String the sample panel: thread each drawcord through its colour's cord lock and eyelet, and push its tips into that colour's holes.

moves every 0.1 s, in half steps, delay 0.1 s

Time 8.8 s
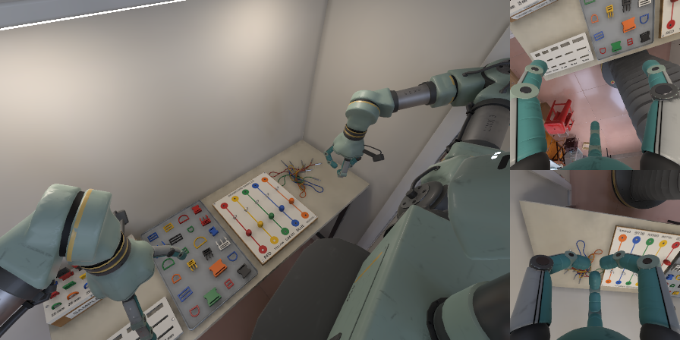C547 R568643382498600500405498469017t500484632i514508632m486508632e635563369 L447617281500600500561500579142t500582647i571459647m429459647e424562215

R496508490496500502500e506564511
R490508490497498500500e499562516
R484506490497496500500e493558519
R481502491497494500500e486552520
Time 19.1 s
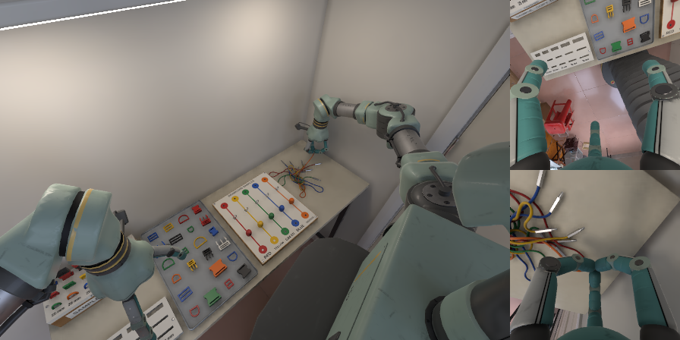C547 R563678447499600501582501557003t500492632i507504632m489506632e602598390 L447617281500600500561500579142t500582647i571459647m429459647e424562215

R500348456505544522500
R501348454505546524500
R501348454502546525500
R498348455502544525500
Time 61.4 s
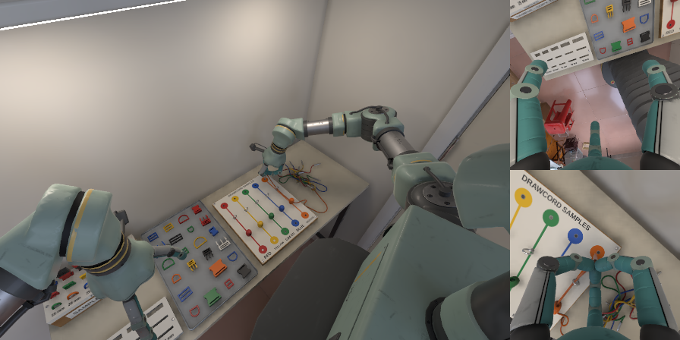C547 R508679411474596506566513574000t500490633i508504632m496503633e589603391 L447617281500600500561500579142t500582647i571459647m429459647e424562215

hold
hold
hold
hold
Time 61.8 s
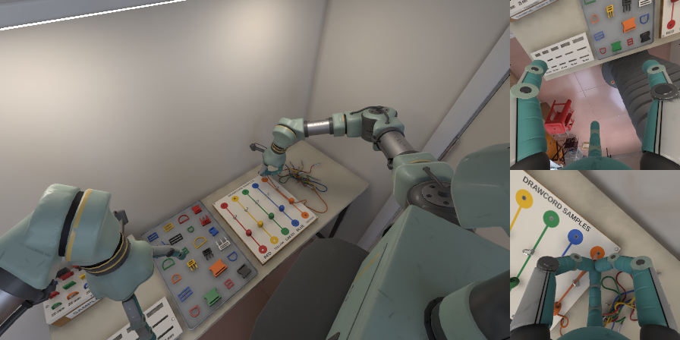C547 R508679411474596506566514574000t500490633i508504632m496503633e590603391 L447617281500600500561500579142t500582647i571459647m429459647e424562215

hold
hold
R501498492
R503498484
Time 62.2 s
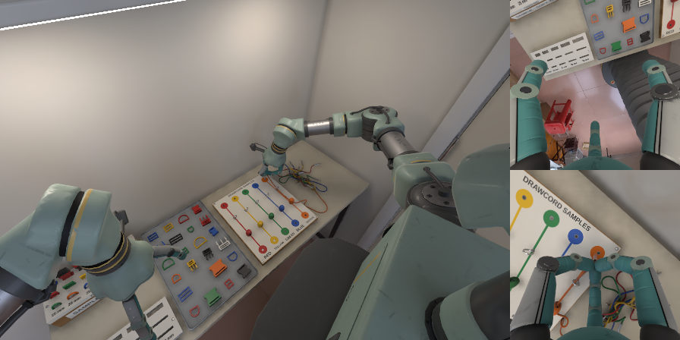C547 R508679411474596506566514574000t500490633i508504632m496503633e590603391 L447617281500600500561500579142t500582647i571459647m429459647e424562215

R503498484
R502498490
hold
hold
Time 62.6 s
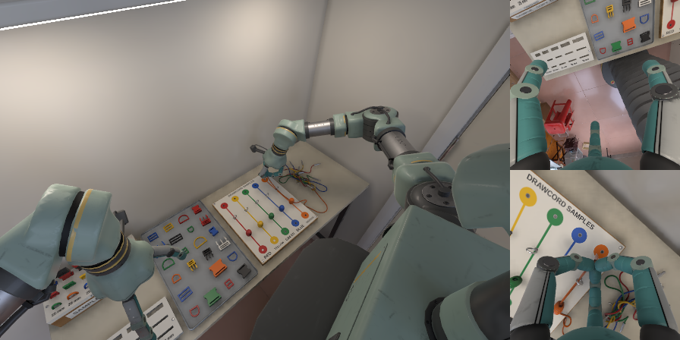C547 R508679409474596506566514574000t500490633i508504632m496503633e591603391 L447617281500600500561500579142t500582647i571459647m429459647e424562215

hold
hold
hold
hold
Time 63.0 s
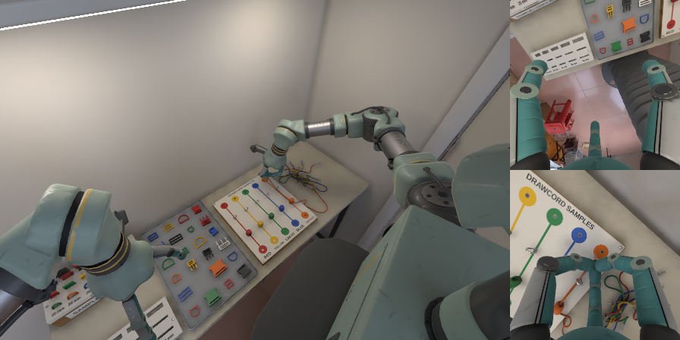C547 R508679409474596506566514574000t500490633i508504632m496503633e591603391 L447617281500600500561500579142t500582647i571459647m429459647e424562215

hold
R497496507
R493494516
R491494516
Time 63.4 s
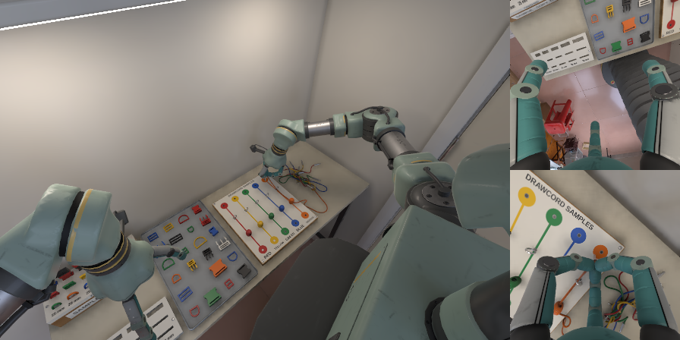C547 R508679410474596506566514574000t500490633i508504632m496503633e590603391 L447617281500600500561500579142t500582647i571459647m429459647e424562215

hold
hold
hold
hold
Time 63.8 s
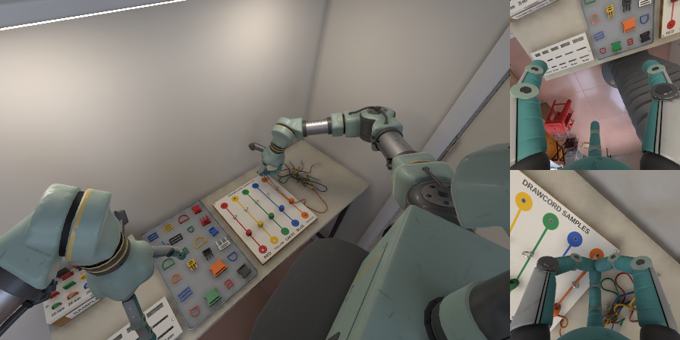C547 R507679412474596506566514574000t500490633i508504632m496503633e589603391 L447617281500600500561500579142t500582647i571459647m429459647e424562215

hold
R501496498
hold
hold
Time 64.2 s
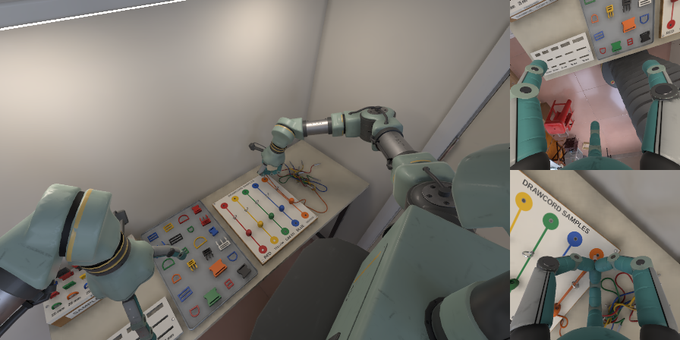C547 R507679412474596506566514574000t500490633i508504632m496503633e589603391 L447617281500600500561500579142t500582647i571459647m429459647e424562215

hold
hold
R502498501
R502502505
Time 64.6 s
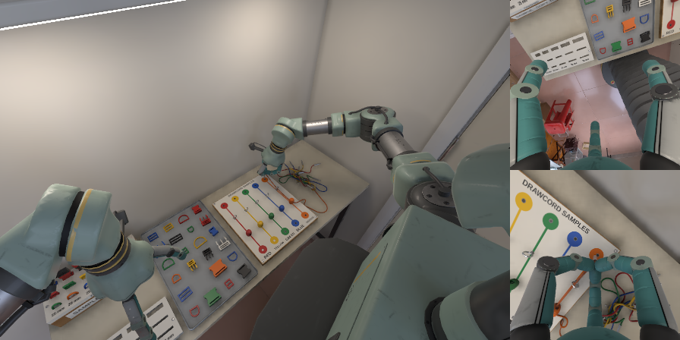C547 R507679412474596506566514574000t500490633i508504632m496503633e589603391 L447617281500600500561500579142t500582647i571459647m429459647e424562215

R505506504
R504508502
R503506497
R503506497
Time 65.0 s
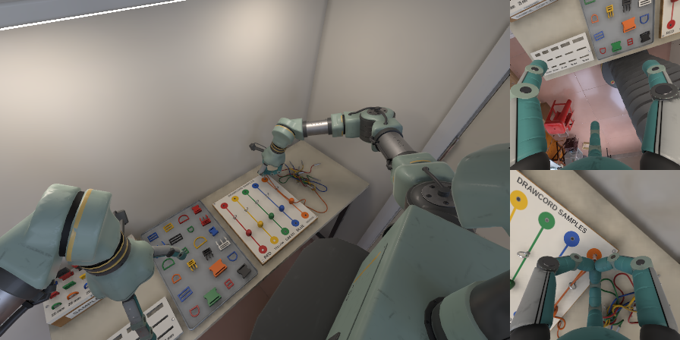C547 R508680413474596506566514574000t500490633i508504632m496503633e589604391 L447617281500600500561500579142t500582647i571459647m429459647e424562215

R504506495
R503506497
R502506496
R499506497501500498500
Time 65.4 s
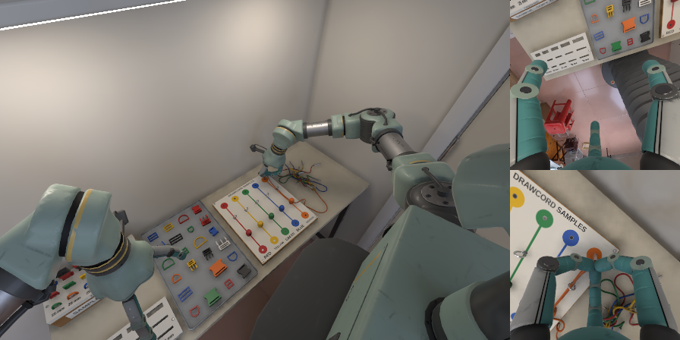C547 R508682413474596506566514574000t500490633i508504631m496503633e589604391 L447617281500600500561500579142t500582647i571459647m429459647e424562215

R499504497498500484500
R498502499494500469500
R498500499492500459500
R498498499490500458500
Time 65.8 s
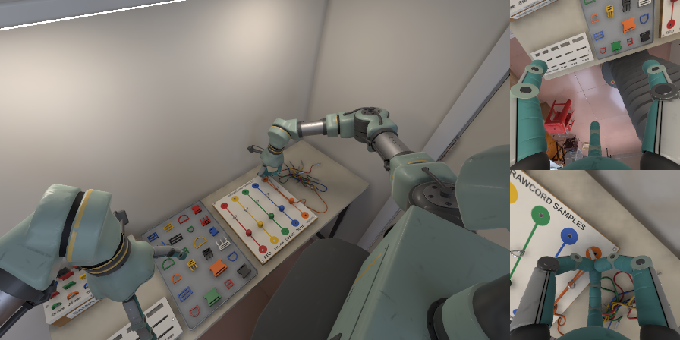C547 R508683413484599504567508574000t500491633i508503631m496503633e584604392 L447617281500600500561500579142t500582647i571459647m429459647e424562215

R499496497493500473500
R500500496
R504506495500500496500
R503508497
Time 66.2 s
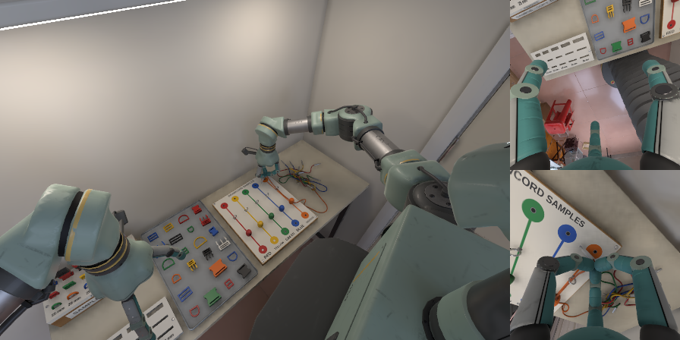C547 R508683413500600500568500574000t500491633i508503631m496503633e573602392 L446617281500600500561500579142t500582647i571459647m429459647e424562215

R501508498
R499508497
R499504497
hold
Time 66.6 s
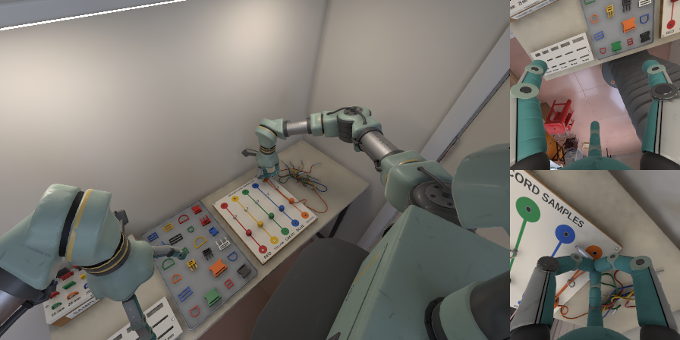C547 R508685413501600500568500574000t500491633i508503631m496503633e572603392 L447617281500600500561500579142t500582647i571459647m429459647e424562215

hold
hold
hold
R501480498
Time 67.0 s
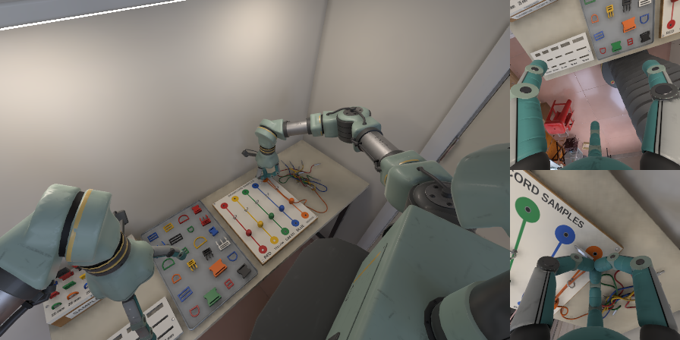C547 R509685413501600500568500574000t500491633i508503631m496503633e572604392 L447617281500600500561500579142t500582647i571459647m429459647e424562215

R499466497
R491460496
R483468494
R476478494
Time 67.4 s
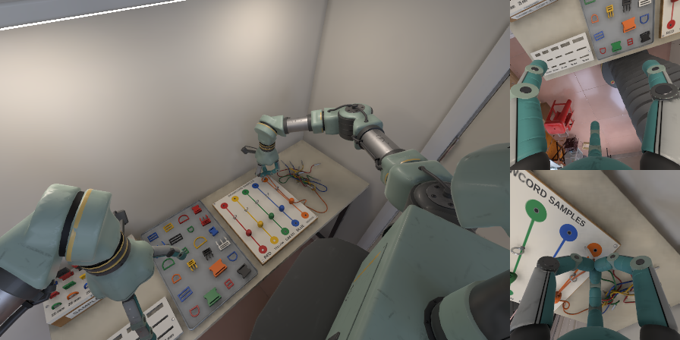C547 R508681413500600500568500574000t500491633i508503631m496503633e572601392 L447617281500600500561500579142t500582647i571459647m429459647e424562215

R475486493
R483492494
hold
hold
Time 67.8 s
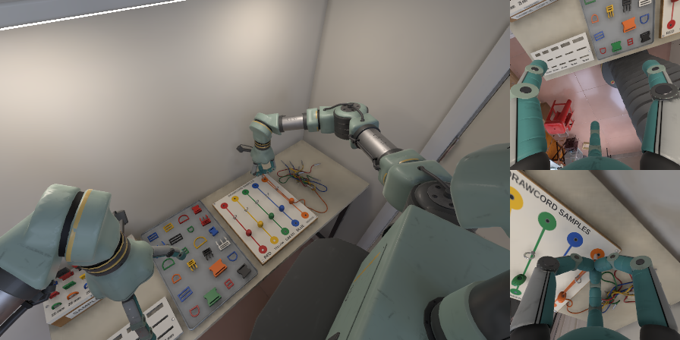C547 R504679412501600500568499574000t500491633i508503631m496503633e569600392 L447617281500600500561500579142t500582647i571459647m429459647e424562215

R501496498
hold
hold
hold
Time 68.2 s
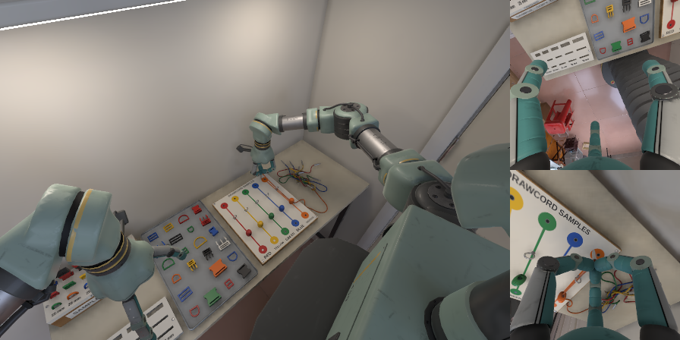C547 R504679412501600500568500574000t500491633i508503631m496503633e569600392 L447617281500600500561500579142t500582647i571459647m429459647e424562215

hold
hold
R512498497502500514500
R523498497506500527500
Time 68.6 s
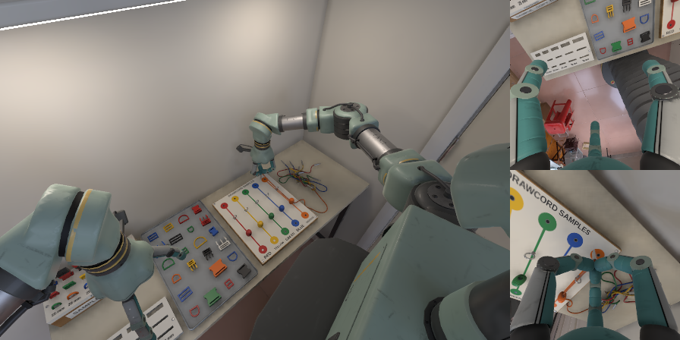C547 R503679412500600500568500574000t500491633i508503631m496503633e569600392 L447617281500600500561500579142t500582647i571459647m429459647e424562215

R534498498509500535500
R530498496508500532500
R520498496505500522500
hold
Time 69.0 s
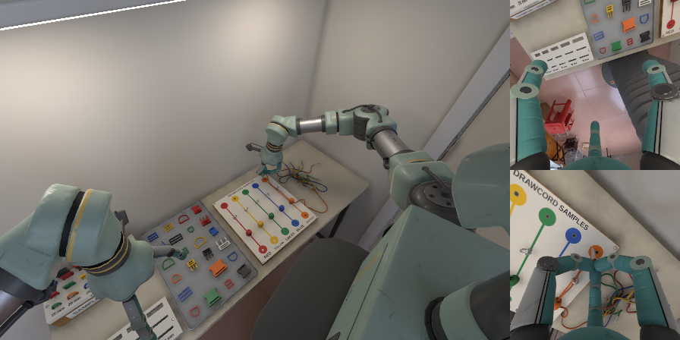C547 R508679412481598505567509574000t500491633i508503631m496503633e584602392 L447617281500600500561500579142t500582647i571459647m429459647e424562215

R501496498
hold
hold
hold
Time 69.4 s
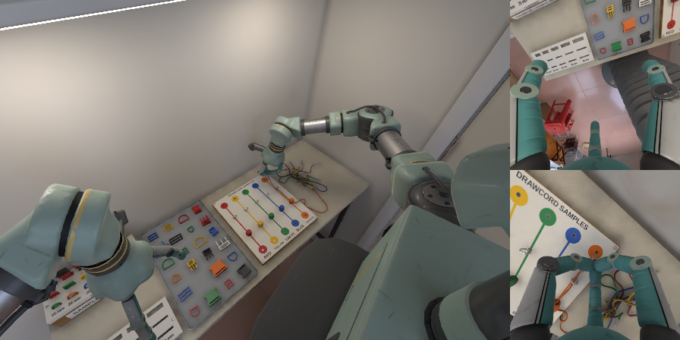C547 R508679412479598505566511574000t500491633i508503631m496503633e587603392 L446617281500600500561500579142t500582647i571459647m429459647e424562215

hold
hold
hold
R490496498
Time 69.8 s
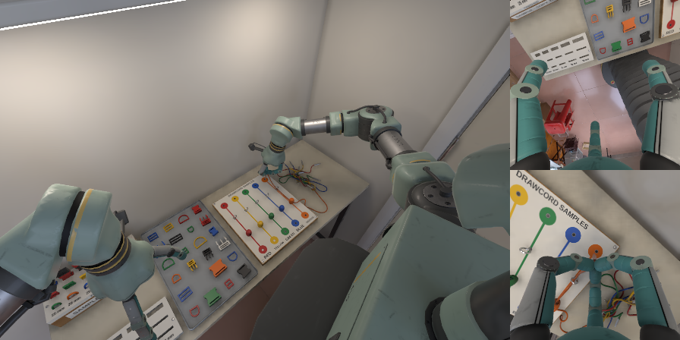C547 R509679412479598505566511574000t500491633i508503631m496503633e587602392 L447617281500600500561500579142t500582647i571459647m429459647e424562215

R481496498
hold
R492496499
hold
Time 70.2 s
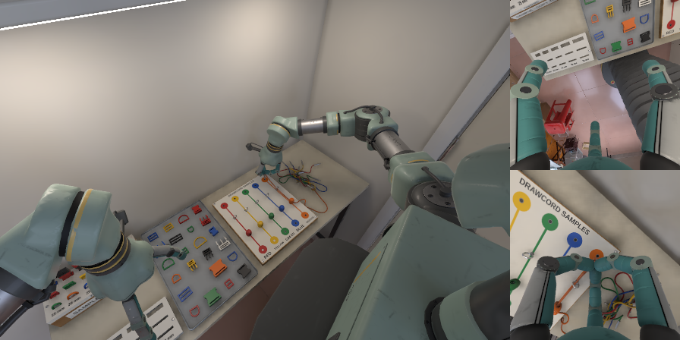C547 R506679412479598505566511574000t500491633i508503631m496503633e585603392 L447617281500600500561500579142t500582647i571459647m429459647e424562215

hold
hold
hold
hold
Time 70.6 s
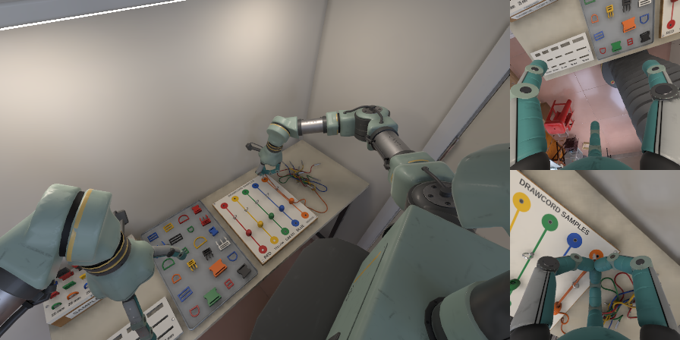C547 R506679412479598505566511574000t500491633i508503631m496503633e585603392 L447617281500600500561500579142t500582647i571459647m429459647e424562215

hold
hold
R507500503
R513502506
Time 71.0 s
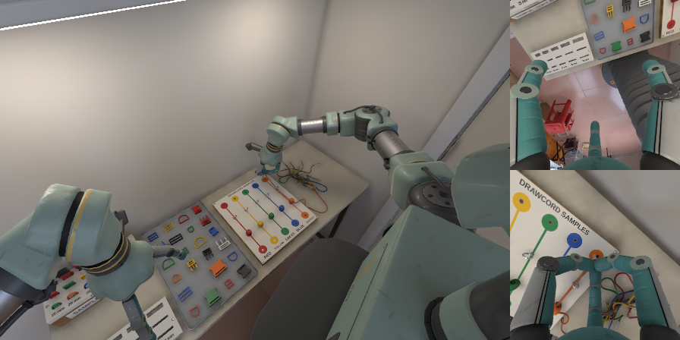C547 R506679412479598505566511574000t500491633i508503631m496503633e585603392 L447617281500600500561500579142t500582647i571459647m429459647e424562215

R513506506
R508506501
R505506498
R503506497
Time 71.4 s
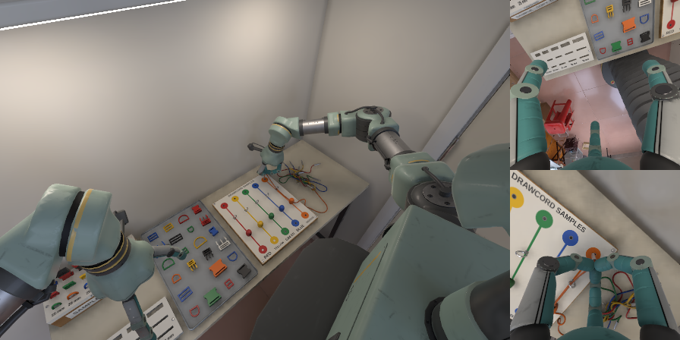C547 R508680414479598505566511574000t500491633i508503631m496503633e586603392 L447617281500600500561500579142t500582647i571459647m429459647e424562215

R503506497
R503506497
R502506496
R502506496
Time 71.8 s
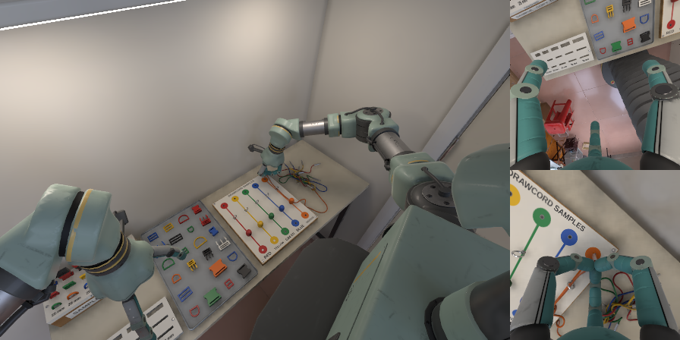C547 R508682413479598505566511574000t500491633i508503631m496503633e586604392 L447617281500600500561500579142t500582647i571459647m429459647e424562215

R499506497497500488500
R499502497494500475500
R497500497492500468500
R497500497492500468500
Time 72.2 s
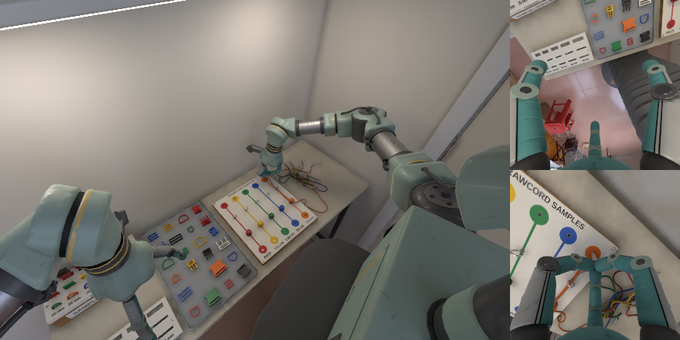C547 R508682413487599503567507574000t500491633i509503631m496503633e582604392 L447617281500600500561500579142t500582647i571459647m429459647e424562215

R500504496495500476500
R502508496
R503512497
R502514496
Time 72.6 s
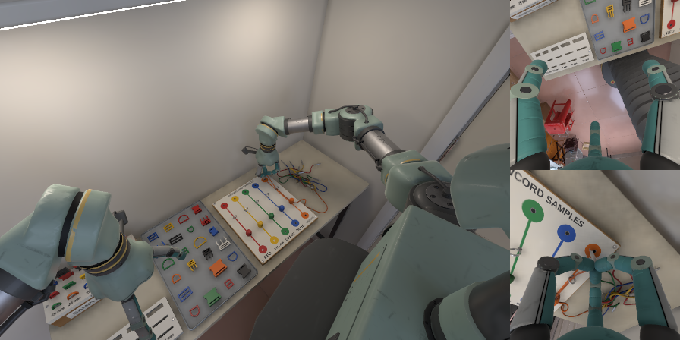C547 R508683413500600501568500573000t500491633i508504631m496503632e573602392 L447617281500600500561500579142t500582647i571459647m429459647e424562215

R500514496
R499508497
hold
hold
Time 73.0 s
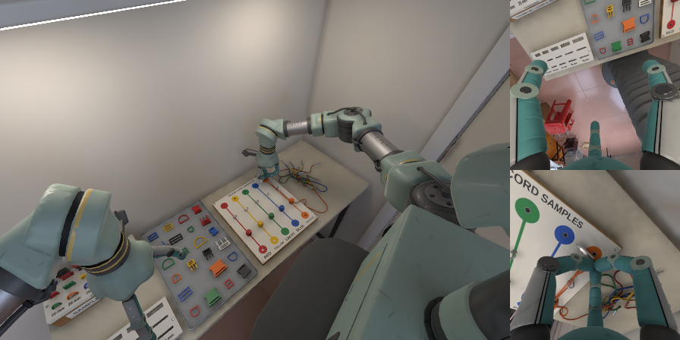C547 R508686413500600500568500574000t500491633i508504631m496503633e572604392 L447617281500600500561500579142t500582647i571459647m429459647e424562215

R502496496
hold
hold
hold
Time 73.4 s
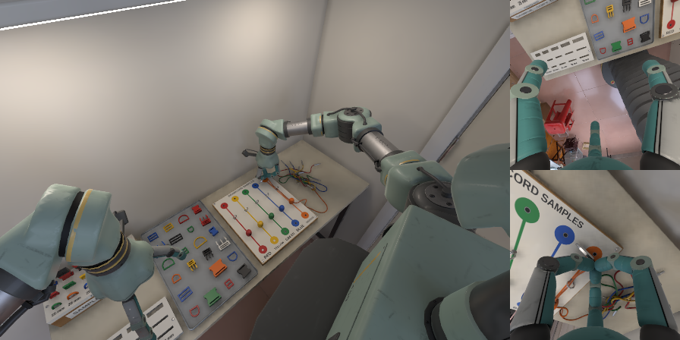C547 R508686413500600500568500574000t500491633i508504631m496503633e572604392 L447617281500600500561500579142t500582647i571459647m429459647e424562215

R501482498
R499466497
R493460497
R486466496
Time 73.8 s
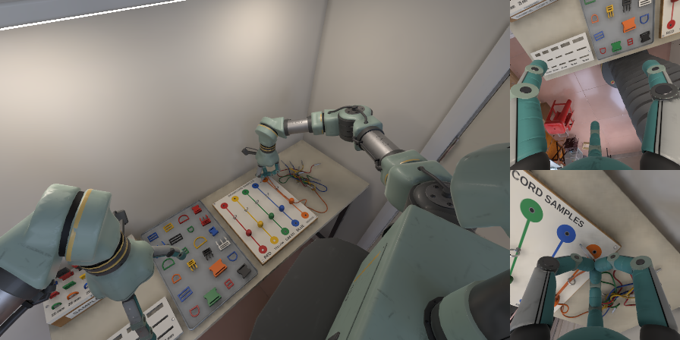C547 R508682413500600500568500574000t500491633i508504631m496503633e573603392 L447617281500600500561500579142t500582647i571459647m429459647e424562215

R478476495
R476484494
R483490494
hold
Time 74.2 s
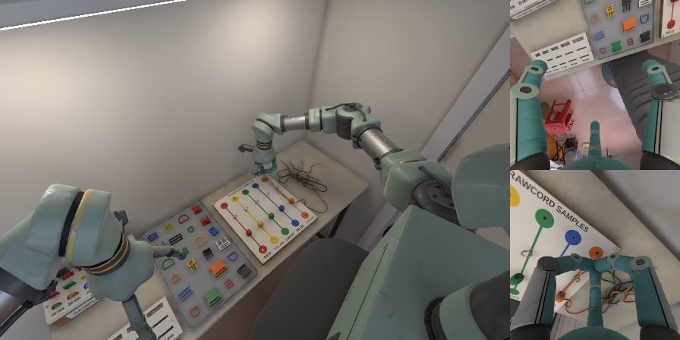C547 R504679413500600500568500574000t500491633i508504631m496503633e570601392 L447617281500600500561500579142t500582647i571459647m429459647e424562215

hold
hold
hold
hold
